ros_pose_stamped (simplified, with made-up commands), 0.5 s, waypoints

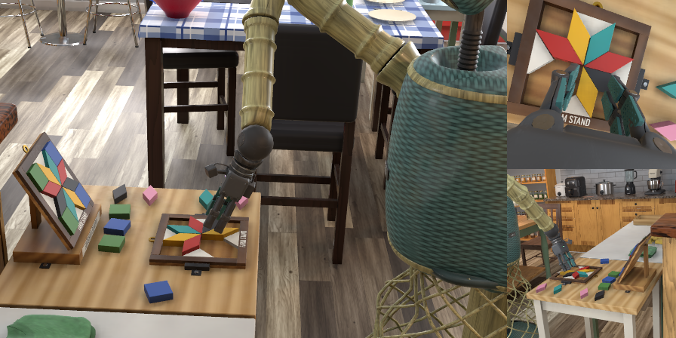R 611 -16 61, 40 1 -92, 1 -100 -1, 50. Camera 440 1729 1021, 4 -90 -42, -100 -6 3
pose: {position: {x: 0.6114, y: -0.0155, z: 0.0614}, orientation: {x: -0.979, y: -0.006, z: -0.203, w: 0.004}}
gripper: {position: 0.0499}

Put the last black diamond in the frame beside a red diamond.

pose: {position: {x: 0.7419, y: -0.1035, z: 0.0868}, orientation: {x: -0.939, y: 0.272, z: -0.204, w: -0.059}}
gripper: {position: 0.0529}
